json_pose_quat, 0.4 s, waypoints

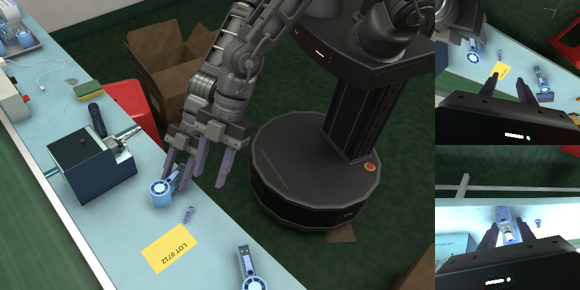R 710 231 19, 51 35 -79, -57 82 0, 46. L 652 344 153, 38 26 -89, -57 82 0, 46. Camera 808 761 746, -26 -62 -74, -92 38 0
{"right": {"position": [0.710, 0.231, 0.019], "rotation": [0.312, -0.284, 0.901, 0.099], "gripper": 0.046}, "left": {"position": [0.652, 0.344, 0.153], "rotation": [0.226, -0.292, 0.927, 0.070], "gripper": 0.046}}

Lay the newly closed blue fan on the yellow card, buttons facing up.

{"right": {"position": [0.688, 0.208, 0.055]}, "left": {"position": [0.658, 0.323, 0.142]}}
